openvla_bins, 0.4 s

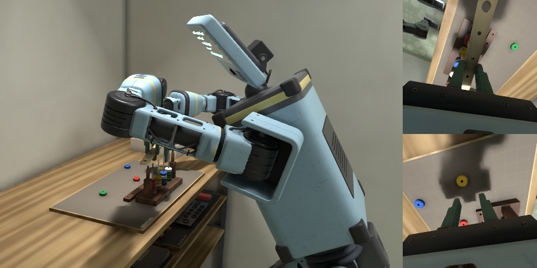R -161 95 1513, -5 96 26, 94 14 -32, 38. L -163 54 1288, -6 96 27, -99 -9 11, 23. Base. Camera 573, 5 -96 -26

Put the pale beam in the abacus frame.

127 141 154 128 128 128 87 147 131 149 127 168 139 0 128 128 128
